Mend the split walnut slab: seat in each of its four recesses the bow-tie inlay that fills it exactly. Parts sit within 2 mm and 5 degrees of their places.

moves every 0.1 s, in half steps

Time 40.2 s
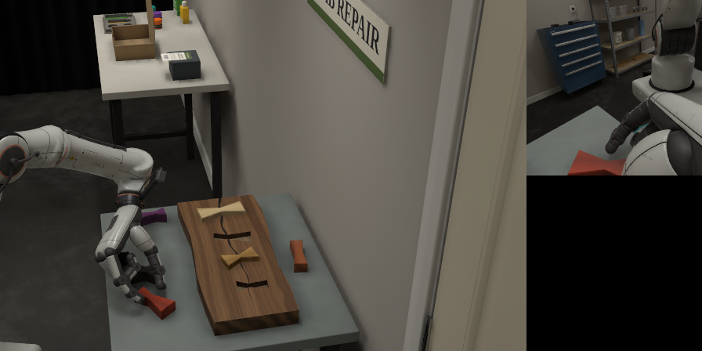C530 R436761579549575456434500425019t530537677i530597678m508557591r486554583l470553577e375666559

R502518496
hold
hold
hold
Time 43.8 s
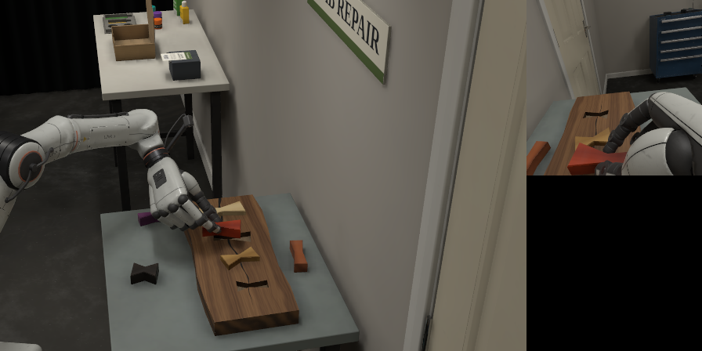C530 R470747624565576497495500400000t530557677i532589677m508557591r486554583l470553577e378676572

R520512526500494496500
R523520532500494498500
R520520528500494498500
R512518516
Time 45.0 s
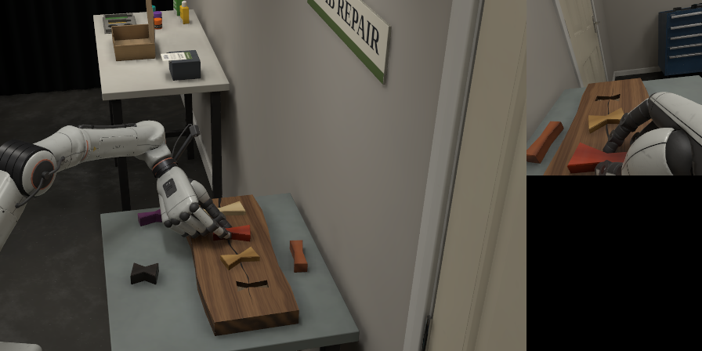C530 R475756632567574499500500400000t530558677i532590677m508557591r486554583l470553577e381684578

hold
Rt504487500i500506499
Rt509488499i500507499
Rt514490498i499507499
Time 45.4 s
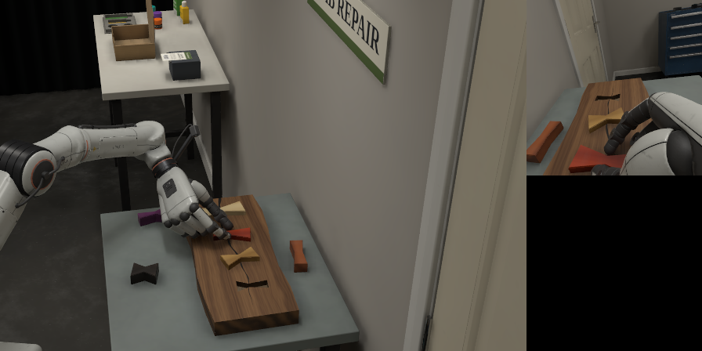C530 R475756632567574499500499400006t536549676i532594676m508557591r486554583l470553577e381684578

Rt506484500i499510501
Rt495488501i499504502
Rt489491502i499499502
Rt491498501i499496501
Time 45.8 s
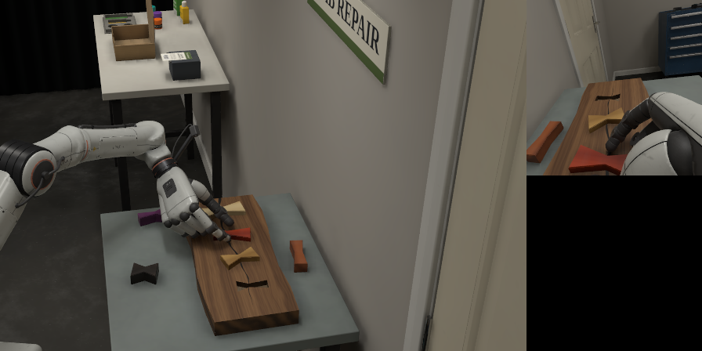C530 R475756632567574499500499400020t533536677i530599678m508557591r486554583l470553577e381684578

Rt495500500
hold
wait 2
R498486500
R496474504
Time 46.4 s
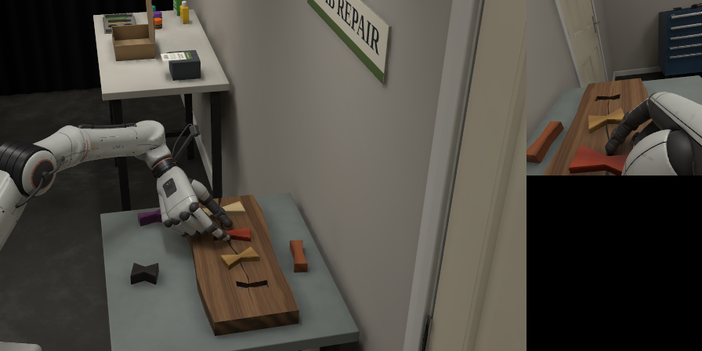C530 R475756632567574499500499400019t530537677i530597678m508557591r486554583l470553577e381684578

R496474510
R496484516
R496494518
R496502514
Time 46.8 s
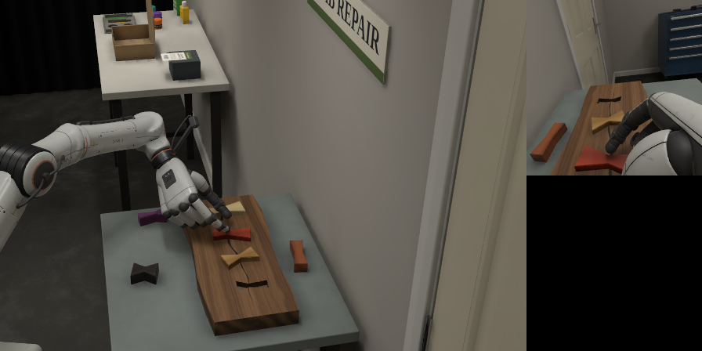C530 R474752635566575499500499400019t530537677i530597678m508557591r486554583l470553577e381685580

R498508508
R498512502
R500508498
Ri500500501
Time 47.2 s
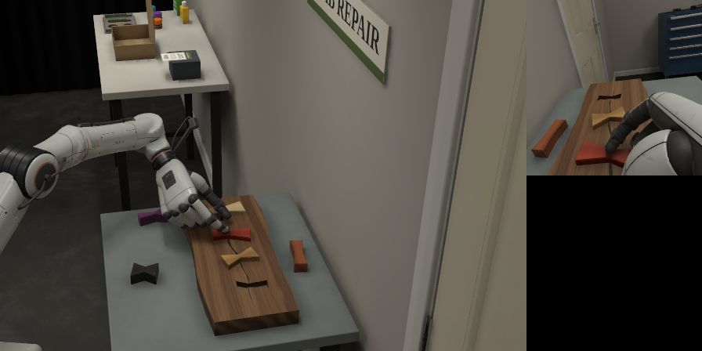C530 R474754636567574499500499400019t530537677i530597677m508557591r486554583l470553577e381687581

R500504498i499500501
Ri499500501
R498502498i498500501
R486488504502500502500
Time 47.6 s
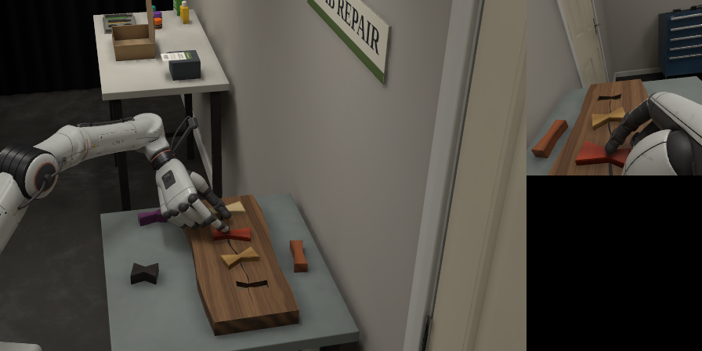C530 R474753637567574499500499400019t530537677i530597679m508557591r486554583l470553577e381687581

R470472511502498506500i498501500
R448470521502492512500i500500499
R431482529500488520500i501500499
R419492535498486524500
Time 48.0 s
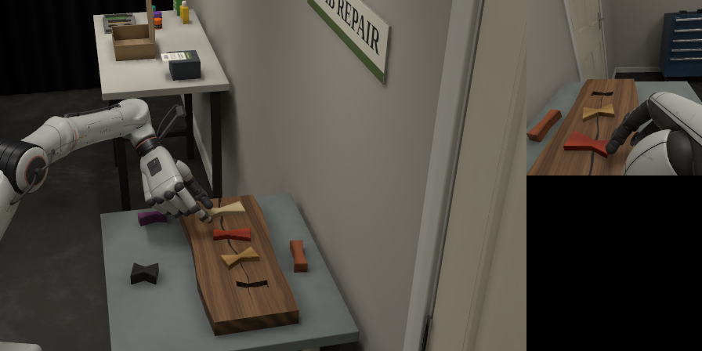C530 R461749643558581504507500400019t530537677i529597678m508557591r486554583l470553577e377683580

R419494535498484524500i501500500
R419496537498484524500
R419498537498486526500
R421504537496486524500
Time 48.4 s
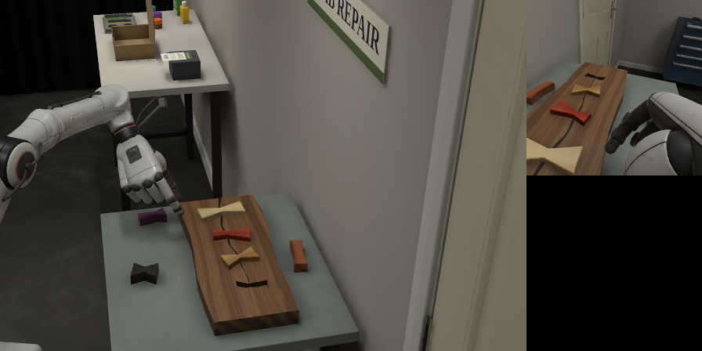C530 R442749651541591508518500402019t530537677i530597678m508557591r486554583l470553577e371682581

R423508535496484524500
R433510531496486522500
R444510525498490518500
R456510521498494512500
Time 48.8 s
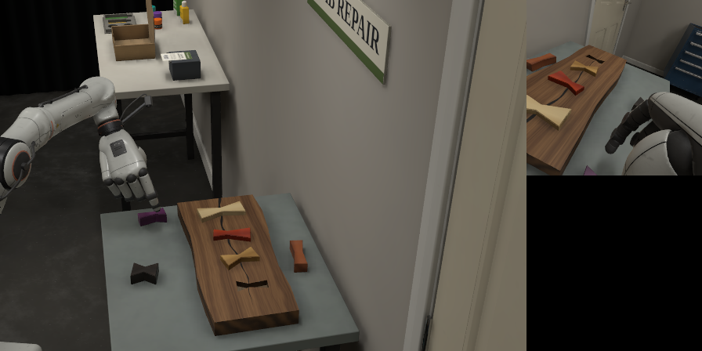C530 R427752658527596508527501404019t530537677i530597678m508557591r486554583l470553577e368684584

R468508513498496508500
R484504506
hold
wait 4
R502498498
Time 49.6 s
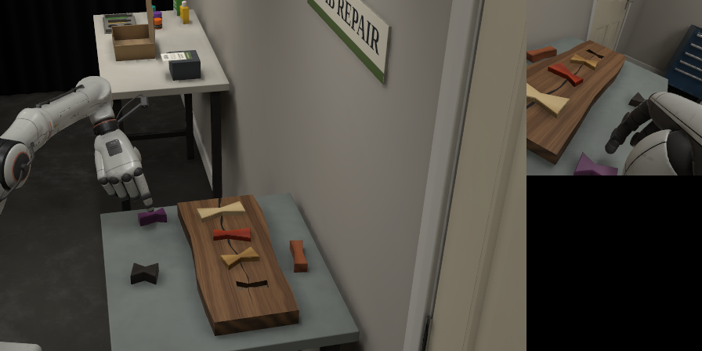C530 R424753660524597508528501404019t530537677i530597678m508557591r486554583l470553577e367685585

hold
hold
hold
R506510500500498500500
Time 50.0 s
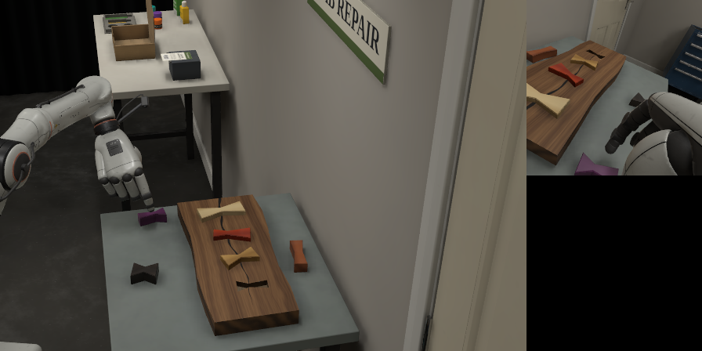C530 R424753660524597508528501404019t530537677i530597678m508557591r486554583l470553577e367685585

R512522504500496500500
R514532504
R510534502500498500500
R506528500
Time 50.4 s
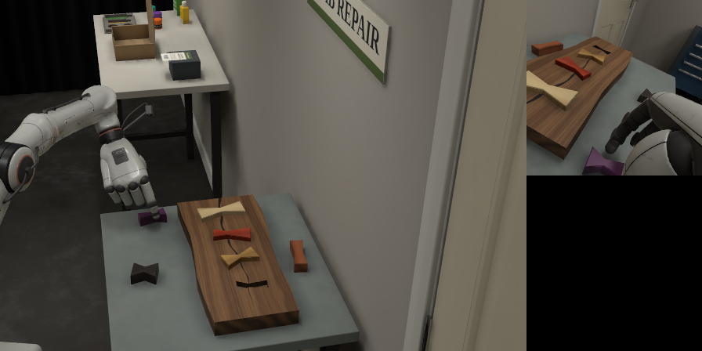C530 R427760661524597508530500405019t530537677i530597678m508557591r486554583l470553577e368688587

R504520498
R502510498
hold
hold
